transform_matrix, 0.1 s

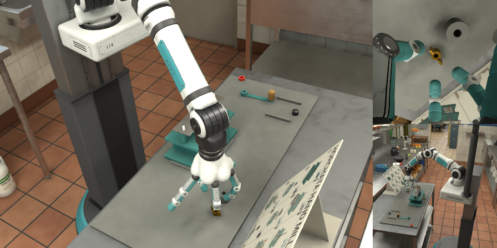R 702 -173 78, 0 0 -100, 100 -9 0, 51, tips 0 -34 147, 109 -36 133, 19 27 146, -19 28 146, -113 -37 129. Base. Camera 1179 -685 883, -57 53 -63, 72 69 -8
matrix: 0.086 0.996 -0.002 0.702 0.996 -0.086 0.003 -0.173 0.003 -0.003 -1.000 0.078; gripper: 0.051; thumb: 0.000 -0.034 0.147; index: 0.109 -0.036 0.133; middle: 0.019 0.027 0.146; ring: -0.019 0.028 0.146; little: -0.113 -0.037 0.129
base: 0.000 0.000 0.000

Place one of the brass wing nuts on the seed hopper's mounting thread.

matrix: 0.092 0.996 0.006 0.708 0.996 -0.092 0.002 -0.178 0.003 0.006 -1.000 0.071; index: 0.111 -0.037 0.130; middle: 0.020 0.027 0.146; ring: -0.020 0.028 0.146
